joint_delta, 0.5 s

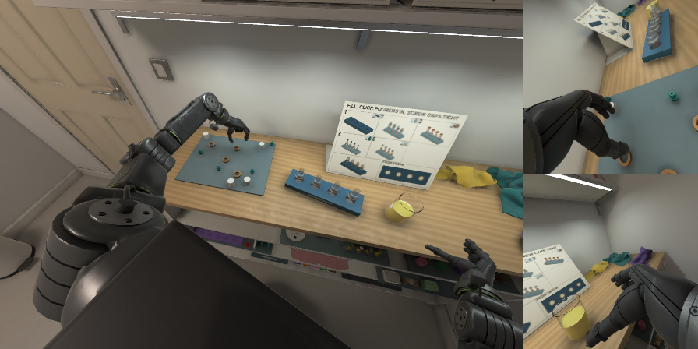R joints -15 22 9 123 7 -39 83, 500 -307 991, 74 46 -49, 59 -80 13, 81, tips 13 -10 103, 18 89 104, 3 90 105, -11 90 102, -24 88 86. L joints 42 53 -28 59 87 -69 -55, 572 448 961, 0 -1 -100, -77 64 -1, 50, tips 13 -8 105, 20 -71 105, 5 -71 105, -8 -34 56, -18 -33 50. Torso joints 809. Base. Head 32 52. Camera 117 41 1473, 52 33 -79, 53 -85 0

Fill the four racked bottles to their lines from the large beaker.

R584251507306289697606500t500500500i500500500r500500500 L502500500496498499497501t500500500i500500500m500500500l500500499 B500500500
